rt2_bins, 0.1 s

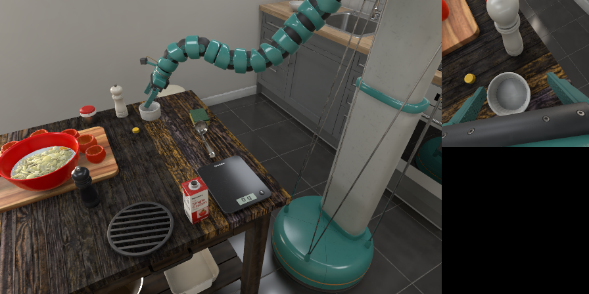R 739 -508 78, 56 -16 -81, -28 -96 0, 110. Camera 978 631 702, -36 -69 -62, -89 46 0

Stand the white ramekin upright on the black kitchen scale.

0 126 134 125 128 128 129 0
